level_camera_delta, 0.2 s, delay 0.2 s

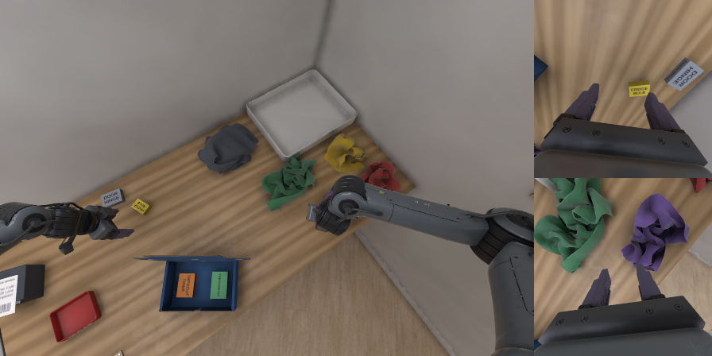R 172 766 172, 5 96 27, 98 1 -21, 46. L -489 776 141, 10 98 17, -69 -6 72, 81. Base. Head 0 69. Camera 899, 0 93 36, 100 0 0

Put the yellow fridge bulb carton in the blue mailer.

R500500500 L490523564498468493500 B500500500
